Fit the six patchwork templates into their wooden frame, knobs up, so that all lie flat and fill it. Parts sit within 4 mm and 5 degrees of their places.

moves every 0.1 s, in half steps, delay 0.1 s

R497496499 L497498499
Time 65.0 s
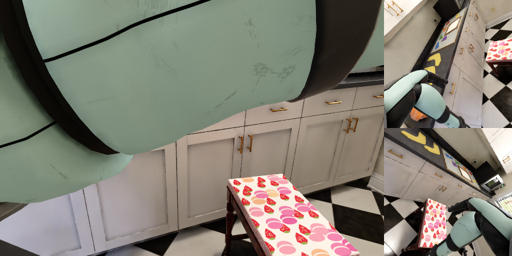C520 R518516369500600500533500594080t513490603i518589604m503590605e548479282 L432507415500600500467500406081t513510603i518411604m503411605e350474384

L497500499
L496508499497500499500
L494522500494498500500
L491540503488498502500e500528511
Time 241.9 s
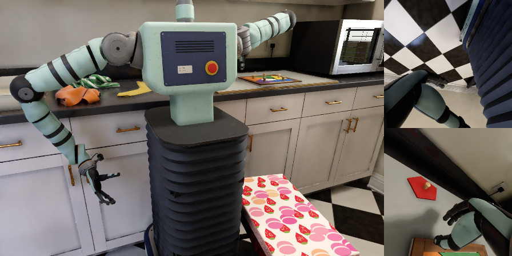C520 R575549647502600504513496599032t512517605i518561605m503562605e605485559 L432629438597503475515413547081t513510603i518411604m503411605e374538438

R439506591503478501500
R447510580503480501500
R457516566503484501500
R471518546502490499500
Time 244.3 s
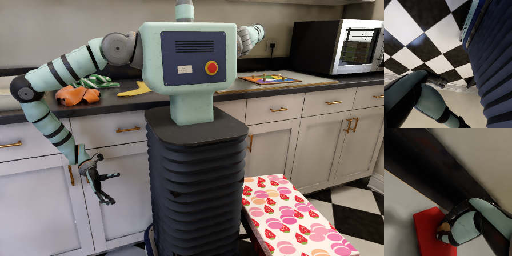C520 R557559674500600504491496600008t513526605i518549606m503545605e581497581 L432629438597503475515413547081t513510603i518411604m503411605e374538438

R507452491500508500500e504468492
R514454485500520500500i500495499
R524460477500532500500t501505499
R534472469500546500500m501498499
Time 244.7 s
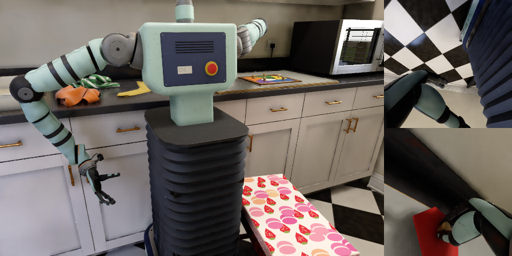C520 R559550672500600505503495600007t512527604i518549606m503546605e582491579 L432629438597503475515413547081t513510603i518411604m503411605e374538438

R544488461498560501500t501507498
R547494458500566500500i499494498
R549496458499568498500t502508498
R549496458497568499500
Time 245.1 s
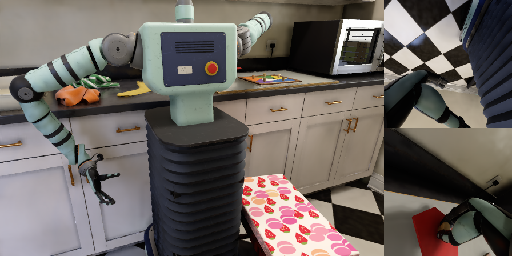C520 R569548664501600505546495588007t512527605i518548606m504546605e586484575 L432629438597503475515413547081t513510603i518411604m503411605e374538438

R551498457498570501500
R550498455499570498500
R550498455499568498500
R550498455497568499500
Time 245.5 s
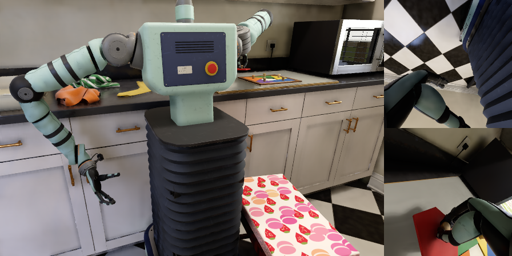C520 R580548655503600503585496553007t513527605i518548606m504546605e586482574 L432629438597503475515413547081t513510603i518411604m503411605e374538438

R549498458497570499500
R549498458497570499500
R548498456498570501500
R548498456498568501500
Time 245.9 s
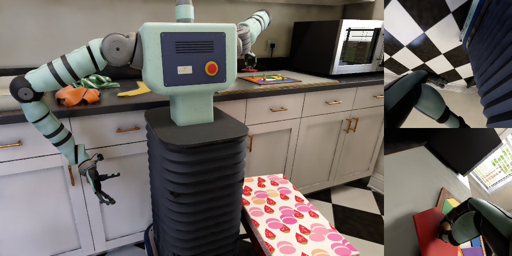C520 R591548645504600501600496503007t513527605i518548606m504546605e584482575 L432629438597503475515413547081t513510603i518411604m503411605e374538438

R550498455497568499500
R550498455497570499500
R551498457500570500500e506528506
R549498458500568500500e508532506
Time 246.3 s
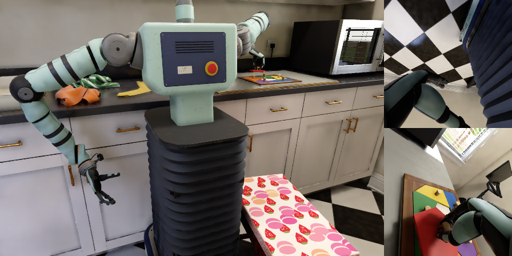C520 R602548636504600498588496452007t513527605i518548606m504546605e584484576 L432629438597503475515413547081t513510603i518411604m503411605e374538438

R550500455498566501500
R544498461498558501500
R536498469500550500500
R525514474499536498500
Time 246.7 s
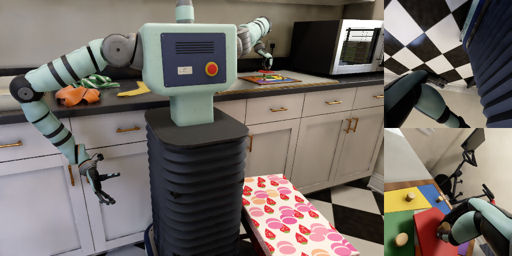C520 R612548628502600497556496417007t513527605i518548606m504546605e586489577 L432629438597504475515413547081t513510603i518411604m503411605e374538438

R515528482497522499500
R507532491500510500500
R501526497t501508498m500499500
R501514497500500500500
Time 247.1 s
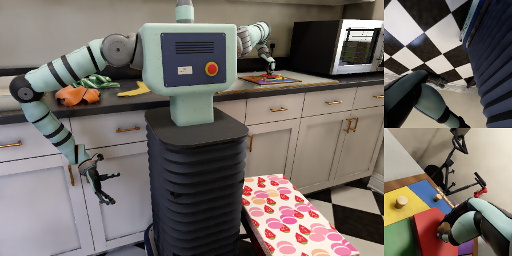C520 R615555625502600496543496410007t513527605i518548606m504546605e586495578 L432629438597503475515413547081t513510603i518411604m503411605e374538438

hold
hold
hold
R499498496501498496500
R496500495501496491500
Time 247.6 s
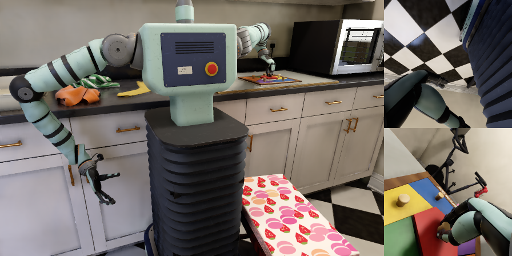C520 R615556625502600496542496410007t513527605i518548606m504546605e586496578 L432629438597503475515413547081t513510603i518411604m503411605e374538438

hold
R499500496499498498500
R501502496499500498500
R499504498
